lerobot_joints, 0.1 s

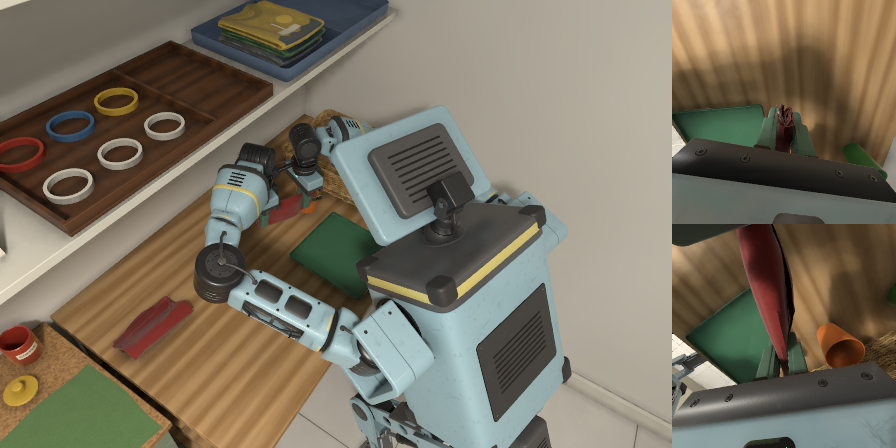R joints 135 -1 -82 65 97 -101 -16, 545 54 954, -1 1 -100, 100 -9 -1, 12. L joints 142 34 -95 89 105 -96 139, 560 186 954, 0 0 -100, 100 -8 0, 18. Torso joints 299. Base. Camera -157 629 1867, 47 -48 -74, -65 -75 7
{"right_j1.pos": 134.6, "right_j2.pos": -1.4, "right_j3.pos": -82.2, "right_j4.pos": 65.2, "right_j5.pos": 97.4, "right_j6.pos": -101.2, "right_j7.pos": -16.5, "right_grip.pos": 10, "left_j1.pos": 142.1, "left_j2.pos": 34.5, "left_j3.pos": -94.7, "left_j4.pos": 88.5, "left_j5.pos": 104.8, "left_j6.pos": -96.2, "left_j7.pos": 139.4, "left_grip.pos": 16, "t1.pos": 299.2, "forward.pos": 0.0, "left.pos": 0.0, "turn_left.pos": 0.0}

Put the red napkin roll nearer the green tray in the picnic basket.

{"right_j1.pos": 134.6, "right_j2.pos": -1.4, "right_j3.pos": -82.2, "right_j4.pos": 65.3, "right_j5.pos": 97.4, "right_j6.pos": -101.2, "right_j7.pos": -16.3, "right_grip.pos": 9, "left_j1.pos": 142.1, "left_j2.pos": 34.6, "left_j3.pos": -94.7, "left_j4.pos": 88.7, "left_j5.pos": 104.8, "left_j6.pos": -96.3, "left_j7.pos": 139.3, "left_grip.pos": 15, "t1.pos": 299.2, "forward.pos": 1.8, "left.pos": -1.8, "turn_left.pos": -1.3}
